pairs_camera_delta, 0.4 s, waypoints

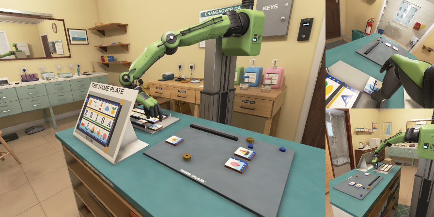R -42 45 833, 19 88 43, 78 13 -61, 42, tips 15 8 124, 15 85 125, 6 44 74, -10 40 66. Base. Camera 367, -3 -95 -32

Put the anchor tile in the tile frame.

position x=-3 y=-93 z=-30 grip=-1 thumb thumb_x=+0 thumb_y=+1 thumb_z=+0 index index_x=+0 index_y=+0 index_z=+0 middle middle_x=+0 middle_y=+0 middle_z=-1 ring ring_x=+0 ring_y=+0 ring_z=-1 | base forward=+0 left=+0 turn_left=+0.0
